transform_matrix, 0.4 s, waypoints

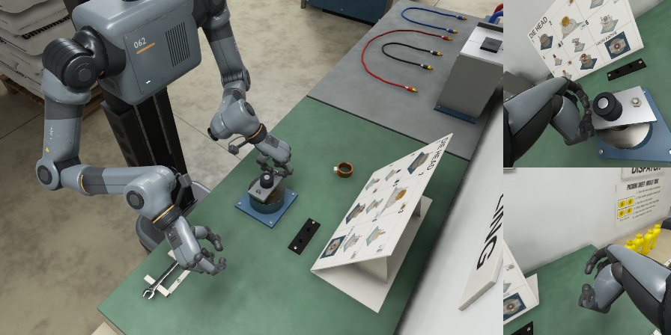R 570 -283 183, 51 50 -70, 71 -70 1, 9, tips 17 28 108, 26 64 109, 6 44 75, -13 40 66. L 475 50 93, 1 1 -100, -91 -42 -1, 4, tips 17 -32 107, 25 -61 108, 6 -43 73, -13 -41 64. Base. Camera 871 -519 918, -43 49 -76, 78 63 -3
right matrix: 0.490 0.710 0.506 0.570 0.503 -0.704 0.500 -0.283 0.711 0.009 -0.703 0.183; gripper: 0.009; thumb: 0.017 0.028 0.108; index: 0.026 0.064 0.109; middle: 0.006 0.044 0.075; ring: -0.013 0.040 0.066
left matrix: 0.425 -0.905 0.008 0.475 -0.905 -0.425 0.013 0.050 -0.008 -0.012 -1.000 0.093; gripper: 0.004; thumb: 0.017 -0.032 0.107; index: 0.025 -0.061 0.108; middle: 0.006 -0.043 0.073; ring: -0.013 -0.041 0.064
base: 0.000 0.000 0.000

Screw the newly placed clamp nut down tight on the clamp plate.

right matrix: 0.491 0.710 0.505 0.570 0.504 -0.704 0.501 -0.282 0.711 0.009 -0.703 0.183; index: 0.025 0.064 0.109; middle: 0.006 0.044 0.074
left matrix: 0.602 -0.798 0.010 0.475 -0.798 -0.602 0.020 0.049 -0.010 -0.020 -1.000 0.093; gripper: 0.000; thumb: 0.018 -0.037 0.106; index: 0.025 -0.057 0.107; middle: 0.006 -0.044 0.073; ring: -0.013 -0.040 0.065
